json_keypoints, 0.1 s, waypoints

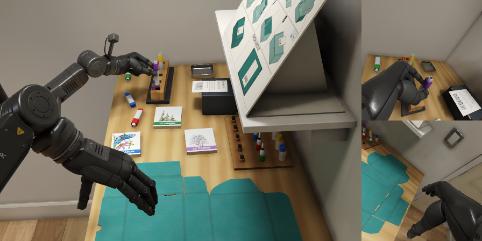R 407 -200 262, 0 0 -100, 100 0 0, 96, tips 15 -12 123, 21 106 124, 4 106 125, -13 107 122, -28 104 102. L 445 594 113, 86 -5 -50, -7 -100 -2, 6, tips 15 -32 124, 15 -62 125, 6 -44 67, -10 -41 59, -21 -41 53. Base. Camera 527 -805 807, 0 84 -54, 100 -3 -5
{"right": {"points": [406.3, -200.5, 381.7, 348.8, -200.2, 261.5, 464.8, -200.3, 262.0], "thumb": [14.9, -12.0, 123.1], "index": [21.1, 105.6, 124.2], "middle": [3.9, 106.3, 125.3], "ring": [-12.5, 106.7, 121.6], "little": [-28.1, 104.4, 102.2]}, "left": {"points": [341.4, 599.4, 172.9, 444.2, 580.6, 112.5, 446.0, 606.7, 113.0], "thumb": [14.8, -32.0, 124.1], "index": [15.3, -62.3, 125.3], "middle": [6.1, -44.2, 66.8], "ring": [-9.6, -41.5, 59.1], "little": [-21.3, -40.8, 53.4]}, "base": [0.0, 0.0, 0.000]}

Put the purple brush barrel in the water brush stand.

{"right": {"points": [407.0, -199.9, 381.9, 348.7, -199.9, 262.0, 464.7, -199.8, 261.7]}, "left": {"points": [340.9, 598.6, 164.3, 444.4, 583.3, 104.5, 445.6, 603.3, 105.0], "thumb": [15.1, -36.3, 123.0], "index": [16.0, -57.5, 124.3], "middle": [6.9, -44.4, 66.1], "ring": [-9.8, -41.0, 59.2], "little": [-21.1, -40.6, 53.8]}}
